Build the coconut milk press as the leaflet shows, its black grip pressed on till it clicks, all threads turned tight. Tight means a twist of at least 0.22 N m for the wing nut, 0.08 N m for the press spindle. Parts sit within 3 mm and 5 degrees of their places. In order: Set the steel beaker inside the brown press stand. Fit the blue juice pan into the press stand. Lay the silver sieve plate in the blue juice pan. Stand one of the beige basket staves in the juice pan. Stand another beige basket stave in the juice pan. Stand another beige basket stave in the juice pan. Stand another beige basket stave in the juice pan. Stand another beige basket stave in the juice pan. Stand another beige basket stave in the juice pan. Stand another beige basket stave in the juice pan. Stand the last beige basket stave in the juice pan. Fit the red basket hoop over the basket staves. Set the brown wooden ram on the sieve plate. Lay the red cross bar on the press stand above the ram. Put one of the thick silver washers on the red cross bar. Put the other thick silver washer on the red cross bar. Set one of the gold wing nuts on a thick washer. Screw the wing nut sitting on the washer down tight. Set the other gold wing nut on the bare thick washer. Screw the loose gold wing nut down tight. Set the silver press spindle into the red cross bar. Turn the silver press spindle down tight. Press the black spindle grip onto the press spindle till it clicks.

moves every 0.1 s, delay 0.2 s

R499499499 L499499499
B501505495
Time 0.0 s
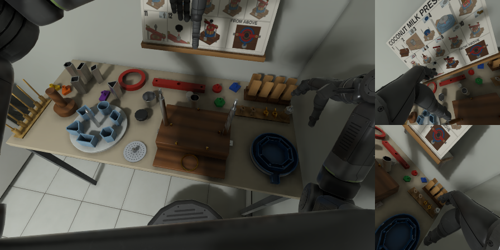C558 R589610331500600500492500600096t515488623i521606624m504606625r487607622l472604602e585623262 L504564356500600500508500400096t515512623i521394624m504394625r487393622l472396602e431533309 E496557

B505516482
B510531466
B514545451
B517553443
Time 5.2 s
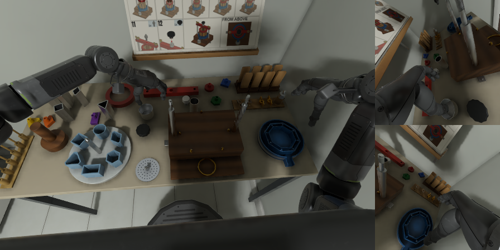C558 R589610331500600500492500600096t515488623i521606624m504606625r487607622l472604602e586623262 L465634357499600498406499466072t515497624i524410625m506409625r490460566l478461560e396574291 E496557

L483528509502515500500
L487520507502511500500
L491513504501507500500
hold
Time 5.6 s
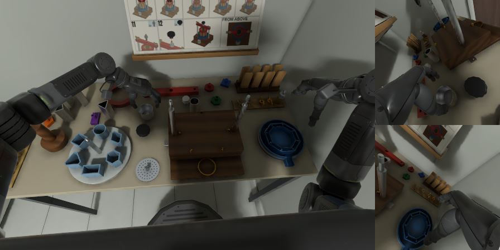C558 R589610331500600500492500600096t515488623i521606624m504606625r487607622l472604602e586623262 L458647361500600500401500488072t515497624i524410625m506409625r490460566l478461560e402582293 E496557

hold
hold
hold
hold
L499498498
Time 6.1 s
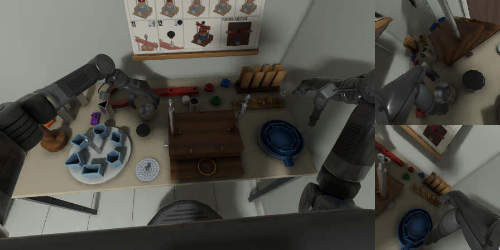C558 R589610331500600500492500600096t515488623i521606624m504606625r487607622l472604602e586623262 L456649362500600500400500492072t515497624i524410625m506409625r490460566l478461560e405583294 E496557

hold
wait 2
L500506499
L500513500
L500516500
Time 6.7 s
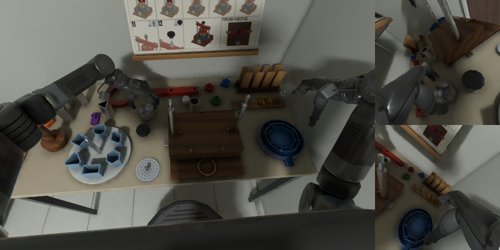C558 R589610331500600500492500600096t515488623i521606624m504606625r487607622l472604602e586623262 L456649362500600500400500492072t515497624i524410625m506409625r490460566l478461560e405583294 E496557

L499514500
hold
L499502499
L500499499
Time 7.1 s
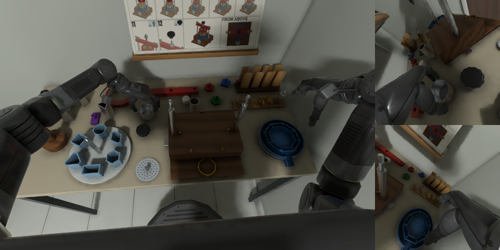C558 R589610331500600500492500600096t515488623i521606624m504606625r487607622l472604602e586623262 L456655362500600500400500492072t515497624i524410625m506409625r490460566l478461560e407586294 E496557

Lt500492500i500506500m500506500
Lt500487500i500511500m500511500
Lt500486500i500512500m500512500
Lt500498500i500501500m500501500
Lt500495500i500501500m500500499r500500499l501500499
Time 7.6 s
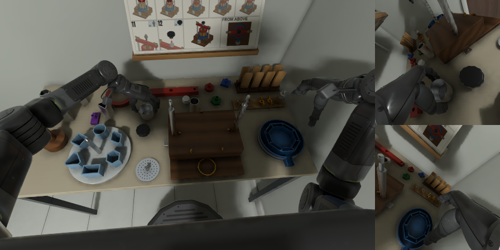C558 R589610331500600500492500600096t515488623i521606624m504606625r487607622l472604602e586623262 L456655362500600500400500492061t515491624i524415625m506415625r490460566l478461560e408586294 E496557

Lt501489499i499504500m500502499r500500497l501500497
Lt501486499i499507500m500506499
Lr500500497l501500497
Lt501487498i499509499m500508499r500500497l501500497
Lt501486498i499510499r500500497
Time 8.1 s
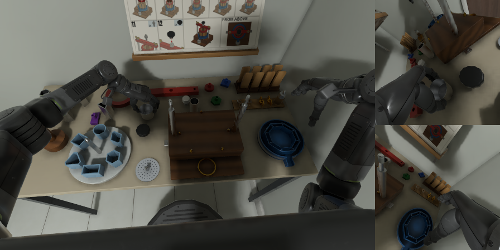C558 R589610331500600500492500600096t515488623i521606624m504606625r487607622l472604602e586623262 L456655362500600500400500492053t515485624i524418626m506418625r490460564l479461558e408586294 E496557

Lr500500497l500500498
Li499508499r500500497l500500498
hold
L499497499r500499497l500499498
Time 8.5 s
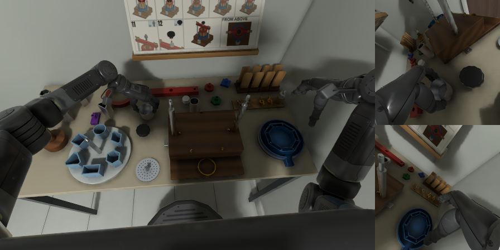C558 R589610331500600500492500600096t515488623i521606624m504606625r487607622l472604602e586623262 L456656362500600500400500492052t515486624i524419625m506419625r491460561l479461555e408586294 E496557

L500491499
L500482500
L500472499r499499499l500499499e489486501
L500466498e487482501
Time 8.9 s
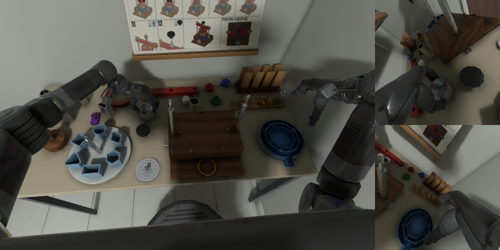C558 R589610331500600500492500600096t515488623i521606624m504606625r487607622l472604602e586623262 L456655362500600500400500492052t515486624i523419625m506419625r491459558l479460552e407586294 E496557

L502467490
L505472481t500485498i500508499r500499499l500499499
L508477468
L512480458
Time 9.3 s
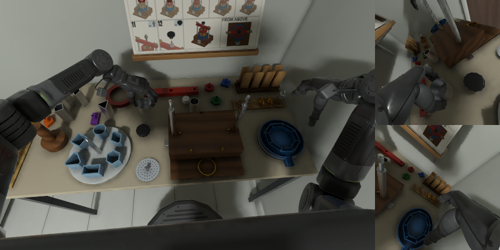C558 R589610331500600500492500600096t515488623i521606624m504606625r487607622l472604602e586623262 L456643361500600500400500492052t515486624i523419625m506419625r490458557l478459551e402580293 E496557

L514485449
L516489445e473493478
L517491444499501499500
L519493444
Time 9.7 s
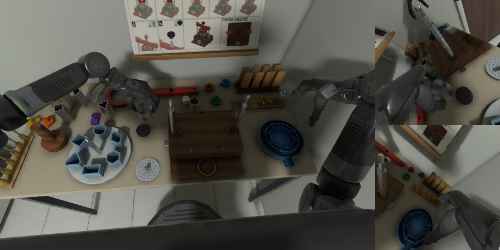C558 R589610331500600500492500600096t515488623i521606624m504606625r487607622l472604602e586623262 L461636346500600500400500492052t515486624i524419625m506419625r490458556l478458551e391578286 E496557

L522494445
L525495449
L528496454499501499500
L531497461
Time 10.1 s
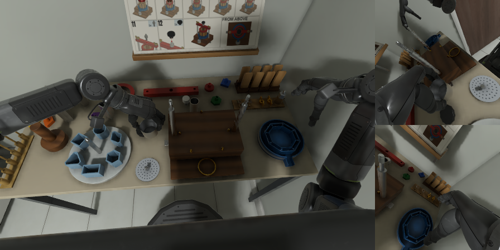C558 R589610331500600500492500600096t515488623i521606624m504606625r487607622l472604602e586623263 L468633325500600500400500493052t514486624i524419625m506419625r490458556l478458551e383576278 E496557

L537499466499501499500t502485498r500499500e512507511
L543501469498501499500e521510518
L547504476e529515523
L549508482e536520524
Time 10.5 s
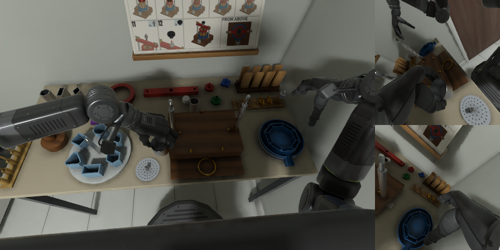C558 R589610331500600500492500600096t515488623i521606624m504606625r487607622l472604602e586623263 L480632309501600499400501493052t515486624i524419625m506419625r490458556l478458551e385578279 E496557

L547511489e538520522
L544512494
L540515498500499500500
L535516501
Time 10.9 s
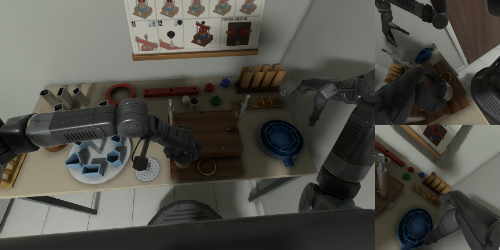C558 R589610331500600500492500600096t515488623i521606624m504606625r487607622l472604602e586623262 L499635301502600498400501494052t515486624i524419625m506419625r490457556l478458551e397585288 E496557

L530518503
L525519503501499500500
L516518502
L507514501
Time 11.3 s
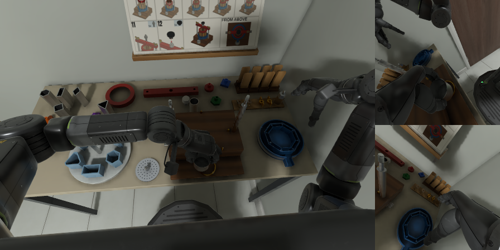C558 R589610331500600500492500600096t515488623i521606624m504606625r487607622l472604602e585623262 L513642301501600497400501493052t515486624i524419625m506419625r490457556l478458551e411591293 E496557

L500508500
L499503499500500500500
hold
hold
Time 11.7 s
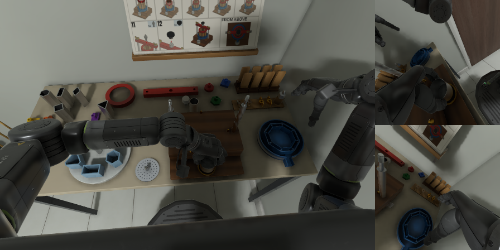C558 R589610331500600500492500600096t515488623i521606624m504606625r487607622l472604602e585623262 L518648302501600498400501493052t515486624i524419625m506419625r490457556l478458551e416595293 E496557

hold
L499499500501500500500
L499499500501500501500
L499500500501500501500
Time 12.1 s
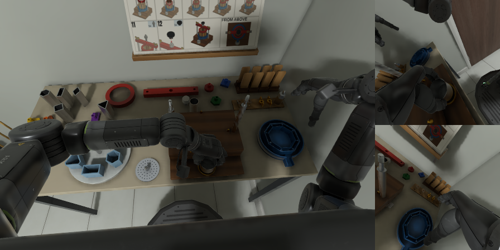C558 R589610331500600500492500600096t515488623i521606624m504606625r487607622l472604602e585623262 L518648302501600498400501492052t515486624i524419625m506419625r490457556l478458551e416595293 E496557

L500501500502500501500
L500502500502500501500
L499503499
L499504499
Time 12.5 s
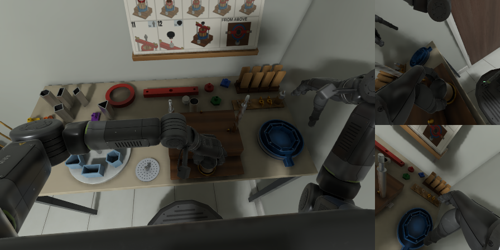C558 R589610331500600500492500600096t515488623i521606624m504606625r487607622l472604602e585623262 L518649302499600500400499492052t515486624i524419625m506419625r490457556l478458551e417595293 E496557

L499505499
L499505500
L499505500
L499505500
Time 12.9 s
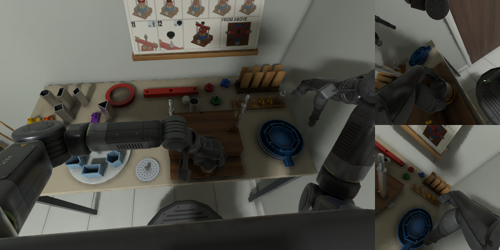C558 R589610331500600500492500600096t515488623i521606624m504606625r487607622l472604602e585623262 L518650302499600501400499493052t515486624i524419625m506419625r490457556l478458551e417596293 E496557

L499505500
L499504500
hold
L499499500
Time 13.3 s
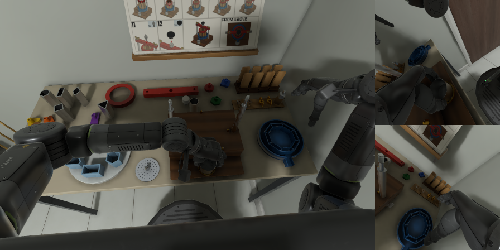C558 R589610331500600500492500600096t515488623i521606624m504606625r487607622l472604602e585623262 L518653302499600501400499492052t515486624i524419625m506419625r490457556l478458551e417597292 E496557

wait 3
L499499499
hold
Lt501489499i499506500m500504500
Lt500497500i500502500m500501500
Lt500501500i500499500m500499500
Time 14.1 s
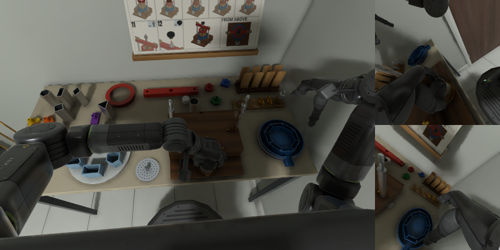C558 R589610331500600500492500600096t515488623i521606624m504606625r487607622l472604602e585623262 L518653302499600501400499492052t515486624i524419625m506419625r490457556l478458551e417597292 E496557

Lt500501500i500499500m500499500
Lt500502500i500498500m500498500
Lt500502500i500497500m500497500
Lt500507500i500494500m500494500r500501502l500501501
Lt500507500i500494500m500494500r500503503l500502504
Lt500506500r500502506l501503504
Li499499500r500501504l501501505
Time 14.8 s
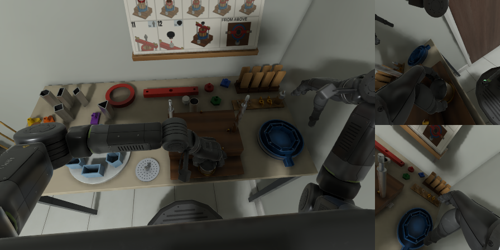C558 R589610331500600500492500600096t515488623i521606624m504606625r487607622l472604602e585623262 L518653302499600501400499492060t515490624i524415625m506415625r490457556l478458551e417597292 E496557

Lr500500503
Lr500500502l500500502
Lr500500502l500500502
Lr500500502
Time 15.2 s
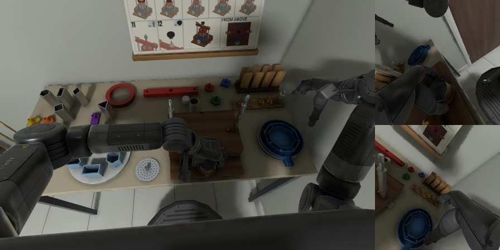C558 R589610331500600500492500600096t515488623i521606624m504606625r487607622l472604602e585623262 L518653302499600501400499492070t515496624i524411625m506411625r490459562l479460556e417597292 E496557

Lr500500502l500500502
Lr500500502
hold
Ri501500500r500489501l500498501
Ri502500500m501500500r500458494l502476507
Rm502500500r502436467l506446496
Ri502500500m502500500r503448447l507438468
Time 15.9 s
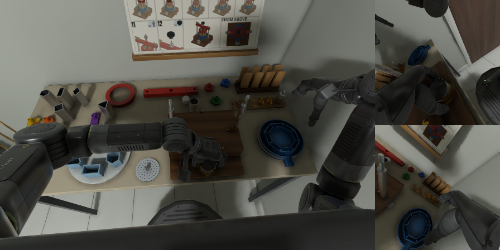C558 R589610331500600500492500600096t515488623i521606624m504606625r487605622l472604603e585623262 L518653302499600501400499492070t515496624i523411625m506411625r490459565l478461559e417597292 E496557

Rr502475456l504462454
Rl502488462
Rl500500484
Ri500498501r500501495l501500494
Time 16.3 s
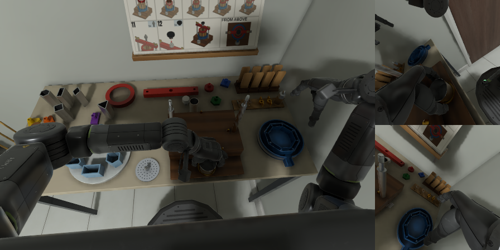C558 R589610331500600500492500600096t515488623i524605624m506606625r490539575l478538577e585623262 L518653302499600501400499492070t515496624i523411625m506411625r490459565l478461559e417597292 E496557

R499502501500498500500t500506501i500491501m500494500e504500495 L499494500
R498508503501496500500t500511501i500486501m500488500e510500487 L499486500
R497516505501492500500t500511501i500488500m500488500e515499480 L493477500500498499500
R496524506501489499500t500513500i500490499m500488500e516499476 L484472501500495498500
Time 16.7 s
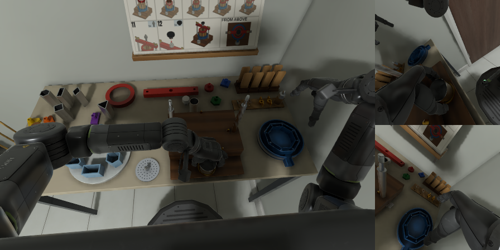C558 R589611331500600500492500600096t515489623i524602625m506605625r490540567l479539560e586623262 L518652302499600500400499493070t515496624i523411625m506411625r490459565l478461559e417597292 E496557

R494529508501485499500t500513500i500489500m500488500e512499479 L470471502500491496500
R493532509501482500500t500512500i500495500m500488500 L457474503500488496500
R492533510500481500500t500506500i500495500m500495500 L447478506500486496500
R492533509499481500500t500501500i500499500 L443482509501486496500
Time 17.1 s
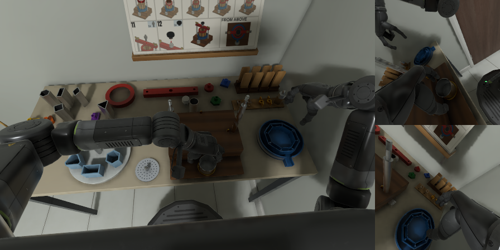C558 R588620334501600501478499597068t515505624i524586625m506589625r490540566l479539559e591623254 L512643302501600501401501486070t515496624i523411625m506411625r490459565l478461559e410593291 E496557

R492533508499481500500t500509500i500494500m500497500r500501498l500500499 L443486514501486496500
R493533507500481500500t500501500i500499500m500498500r500501500l500500501 L446488517501487497500
R493533507500481500500t500508500i500496500m500495500r500500499l500501500 L449489523501487497500
R493532507500481500500t500497500i500502500m501500500r500500501l500500501 L452490527501487497500
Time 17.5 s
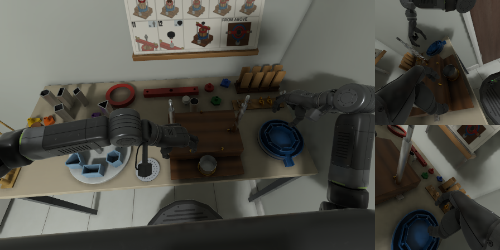C558 R585633338500600500453500588055t515512624i524581625m506583625r490540566l479539559e593623252 L492635306507600503406507468070t515496624i523411625m506411625r490459565l478461559e390587279 E496557

R493529507500482500500 L455490533501487497500
R494525505501485500500m500502500 L457490538502487498500
R496519504501489500500 L459490543502486498500
R497513503501492500500e497501505 L461491546502486498500
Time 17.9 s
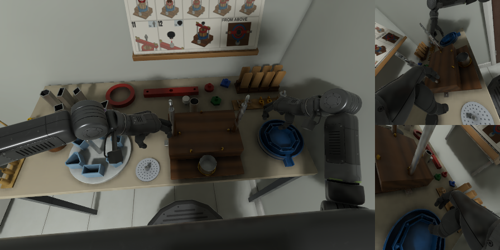C557 R583646340500600499432501573051t515514624i524580625m507581625r490540566l479539560e594622253 L473631316510599506413512452070t515496624i523411625m506411625r490459565l478461559e377579267 E496557

R498506502500495500500 L465491547502487498500e497490501
L467490548503487498500e499492504
L467490549503487498500e501494506
L467490550503487498500
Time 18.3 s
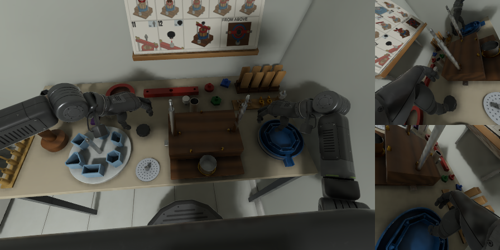C558 R581652342500600500423500564054t515513624i524581625m506582625r490540566l478539560e593622255 L457627334512599510424516437070t515496624i523411625m506411625r490459565l478461559e374575264 E496557

L468490549503487498500
L468490548503487498500
L471491543503489498500
L473491539503490498500
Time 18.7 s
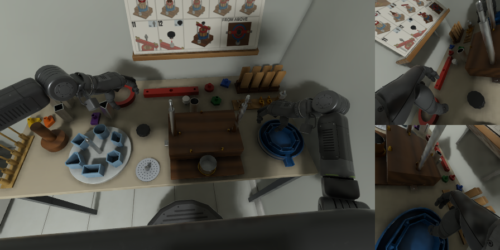C558 R581652342500600500423500564054t515513624i524581625m506582625r490540566l478539560e594622255 L444624354513598516437520425070t515496624i523411625m506411625r490459565l478461559e375573268 E496557

L480493530503492498500
L486495521502494499500
L492497511
hold
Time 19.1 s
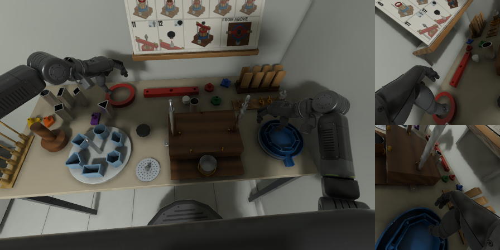C558 R581652342500600500423500564054t515513624i524581625m506582625r490540566l478539560e594622255 L434621370513597521448525418070t515496624i523411625m506411625r490459565l478461559e378574272 E496557

L499499500
hold
hold
hold
hold
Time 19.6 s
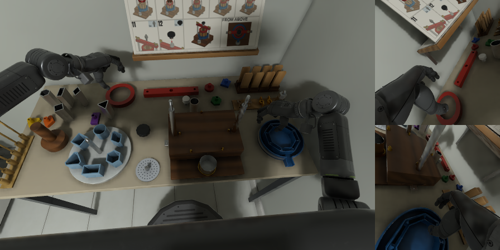C558 R581652342500600500423500564054t515513624i524581625m506582625r490540566l478539560e594622255 L432620373513597522450526417070t515496624i523411625m506411625r490459565l478461559e379574273 E496557

L501499499
hold
R500498499 L501500499
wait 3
R501508499
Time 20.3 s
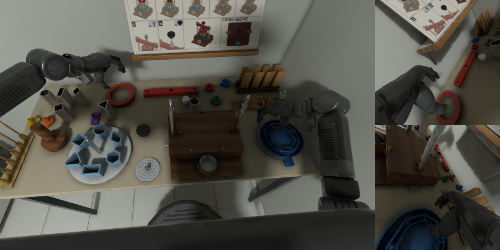C558 R581652342500600500423500564054t515513624i524581625m506582625r490540566l478539560e594622255 L432620373513597522450525417070t515496624i523411625m506411625r490459565l478461559e379574273 E496557

R501515499
R501519499500501500500
R500515499
R500510499
hold
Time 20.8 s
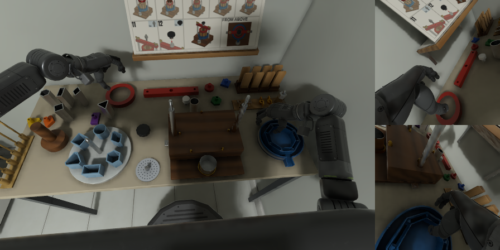C558 R582656342500600500423500564054t515513624i524581625m506582625r490540566l478539560e593622254 L432620373513597522450525417070t515496624i523411625m506411625r490459565l478461559e379574273 E496557

hold
Rt500503500i500497500m500497500
Rt500509500i500492500m500491500
Rt500512500i500488500m500488500
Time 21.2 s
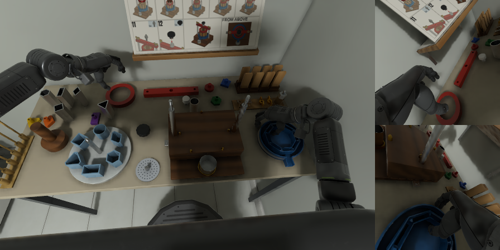C558 R581659341500600500424500564054t515513624i524581625m506582625r490540566l478539560e592623253 L432620373513597522450525417070t515496624i523411625m506411625r490459565l478461559e379574273 E496557

Rt500511500i500488500m500488500
Rt500504499i500498499m500498499r500500499
Rt501519495i499493498m500493497r500500497l500501498
Rt503534488i498486496m499486494l501500497
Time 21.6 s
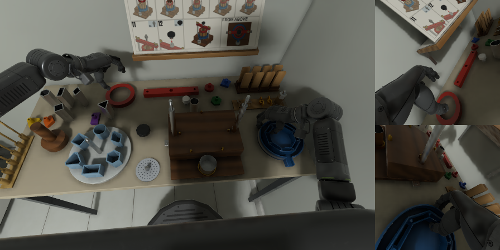C558 R581659341500600500424500565036t515520625i524571626m506571626r490540566l478539560e592623253 L432620373513597522450526417070t515496624i523411625m506411625r490459565l478461559e379574273 E496557

Rt504540484i498481495m499482493r500500497l501501497
Rt504538485r500500497l501501497
Rt505539484i498478494m500479492r500500497
Rr500500497l500500498
Rr500500497l500500498
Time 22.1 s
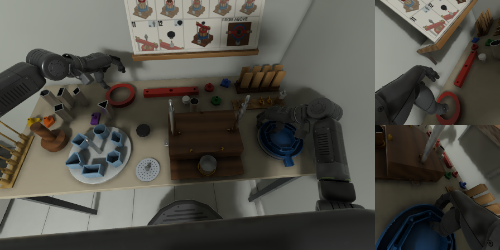C558 R582659341500600500424500564033t515524624i524572625m506572625r490540562l479540556e592623253 L432620373513597522450525417070t515496624i523411625m506411625r490459565l478461559e379574273 E496557

hold
Rt504537485i497480494m498480493r500501497l500501498
R500494499t503535486i497482494m498482493l500501498
R500486499t503534487i497482495l500501498
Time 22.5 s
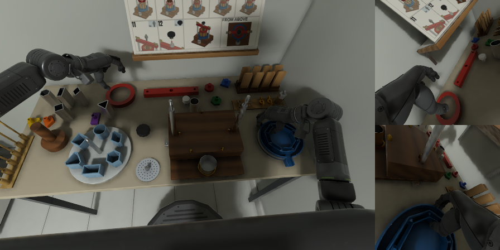C558 R581659341500600500424500565033t515523624i525571625m507571625r490540559l479540554e592623253 L432620373513597522450525417070t515496624i523411625m506411625r490459565l478461559e379574273 E496557

R500476500t504533488i497483495m499483493r500501499
R500466500m500484494
R498462497i498484496m500485495r500501499 L500498499
R495465493t502533488r499501499e503497503
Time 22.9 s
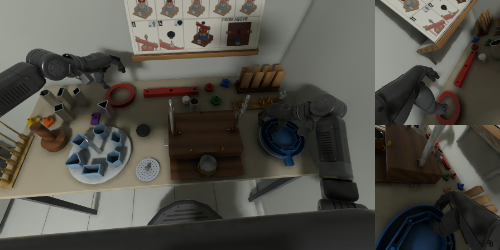C558 R581654341500600500424500565033t515522624i523571625m505570624r490542557l478541551e593622254 L432620373513597522450525417070t515496624i523411625m506411625r490459565l478461559e379574273 E496557

R487472485t502534488
R477476477
R469482468
R463485463500500500500t503533488
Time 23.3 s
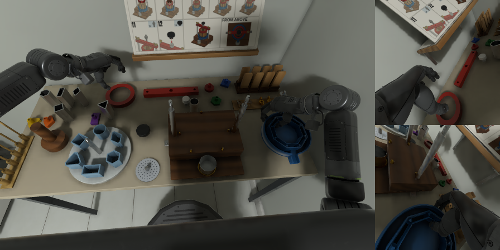C558 R578642338500600501424499565033t515522624i523571625m506570625r490542556l478542551e594621254 L432620373513597522450525417070t515496624i523411625m506411625r490459565l478461559e379574273 E496557

R458490460500500501500
R456493461e481511472
R454495464499500501500e478511476
R454496470
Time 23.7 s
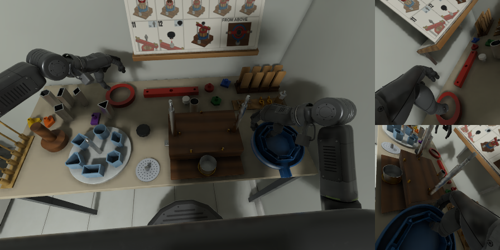C558 R563637324499600502424498565033t515522624i523570625m506570625r489542556l478542551e591625244 L432620373513597522450525417070t515496624i523411625m506411625r490459565l478461559e379574273 E496557

R454497478498500501500t502532489i499485496m500486496
R454497486
R452497495498501500500e472508509
R448495504e476507521
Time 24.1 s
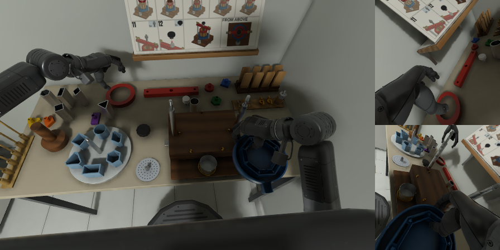C558 R545636313497600501424497565033t515522624i524570625m506570625r489542556l478542551e583628236 L432620373513597522450526417070t515496624i523411625m506411625r490459565l478461559e379574273 E496557

R446494513499501500500t502531489i498486496e480504533
R449493521499501500500t502531490m499487496e488500543
R454493528499501500500t502530490e489496549
R461492533t502531490e494491553
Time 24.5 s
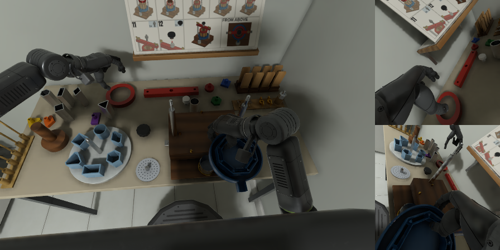C558 R525635315497600500425498566033t515522624i524570625m507570625r489542556l478542551e574631242 L432620373513597522450526417070t515496624i523411625m506411625r490459565l478461559e379574273 E496557

R468493537500500499500e496488552
R474494540500500499500e496485551
R481497538500500499500e492486541
R487499532500500499500t503532489e494488531
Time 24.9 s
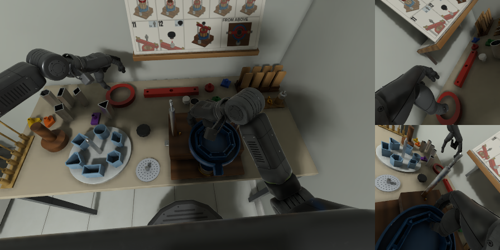C558 R510633328498600500425499566033t515522625i524570625m506570625r489542556l478542551e571628261 L432620373513597522450525417070t515496624i523411625m506411625r490459565l478461559e379574273 E496557

R493504523e498491520
R498508513500500499500
R500508504t504534488i498486496m499486495
R501504500
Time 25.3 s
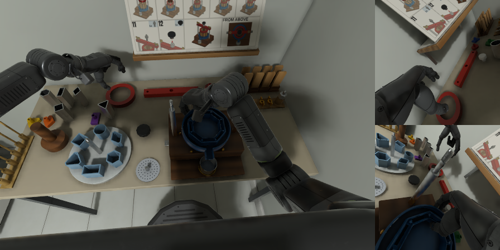C558 R504634340499600500425500566033t514522624i524570625m506570625r489542556l478542551e569623274 L432620373513597522450526417070t515496624i523411625m506411625r490459565l478461559e379574273 E496557

hold
Rt503535487i499485496m500486495
Rt503536486i499484496m500485495
hold
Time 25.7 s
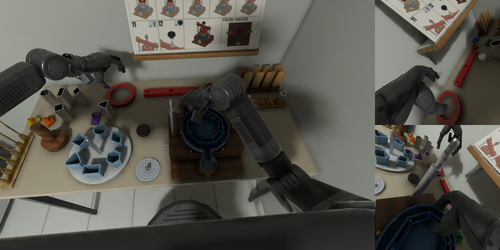C558 R504636341499600500425500566033t515522625i523570625m505570625r489542556l478542551e569623274 L432620373513597522450526417070t515496624i523411625m506411625r490459565l478461559e379574273 E496557

hold
R502497499499500499500
hold
Rt503535487m500485495
